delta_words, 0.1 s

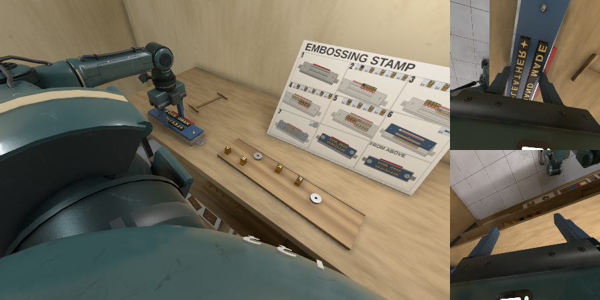R 438 186 -236, 0 100 0, -65 0 76, 110. L -182 405 531, -1 100 -1, 64 1 77, 58. Base. Head 49 47. Camera 443, 0 73 68, 100 0 0

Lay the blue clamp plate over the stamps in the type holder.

R right 0 L down 2 tipaway 0 close 10 B500500500
